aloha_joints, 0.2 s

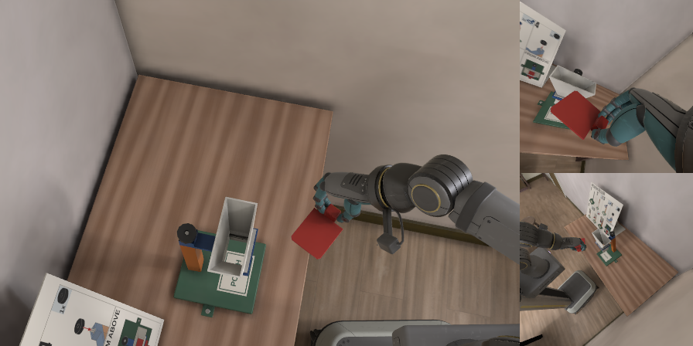R joints 17 -20 -31 121 6 40 -14, 321 -254 353, 9 11 -99, 79 -61 0, 18, tips 12 20 105, 18 51 105, 3 51 106. Torso joints 542. Base. Camera 466 40 1166, -4 -40 -91, -100 2 3
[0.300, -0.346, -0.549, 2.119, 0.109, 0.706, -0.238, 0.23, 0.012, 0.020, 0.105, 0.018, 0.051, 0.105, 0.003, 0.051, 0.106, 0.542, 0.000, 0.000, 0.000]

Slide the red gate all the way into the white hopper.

[0.300, -0.345, -0.553, 2.130, 0.114, 0.695, -0.247, 0.04, 0.013, 0.030, 0.103, 0.017, 0.046, 0.104, 0.003, 0.046, 0.104, 0.517, 0.000, 0.000, 0.000]
